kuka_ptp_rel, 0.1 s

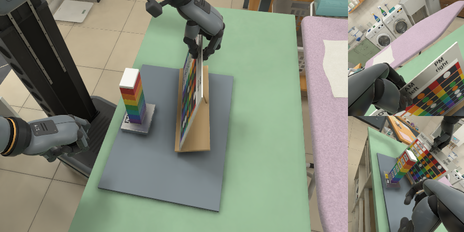R joints 82 103 -113 109 -36 38 97, 462 -298 154, 1 0 -100, 41 91 0, 14, tips 18 25 108, 26 68 109, 6 44 75, -13 40 67. L joints 64 30 -54 100 41 -107 91, 601 16 236, -11 -6 -99, -90 -42 12, 0, tips 17 -40 123, 24 -53 125, 6 -53 124, -14 -42 57. Torso joints 727. Base. Camera 800 -403 674, -30 46 -83, 86 52 -2

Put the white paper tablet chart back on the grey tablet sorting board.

R: PTP_REL {A1 -0.06, A2 -0.01, A3 -0.01, A4 -0.09, A5 0.15, A6 0.04, A7 -0.19}
R: GRIP(15.0)
L: PTP_REL {A1 -0.12, A2 -0.55, A3 -0.57, A4 -0.64, A5 -0.43, A6 0.50, A7 0.23}
